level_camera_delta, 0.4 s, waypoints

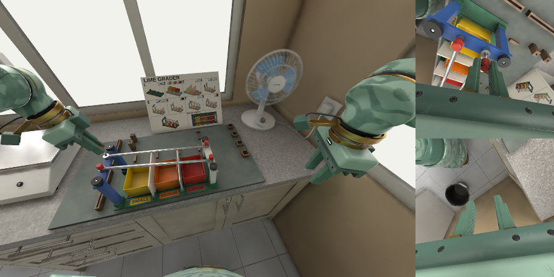R 267 303 191, 0 100 1, 19 -1 98, 31. L -332 313 283, 23 97 12, -46 0 89, 15. Base. Camera 536, 0 69 72, 100 0 0

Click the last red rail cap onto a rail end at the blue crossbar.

R500500500 L502501500500500500485 B500500500
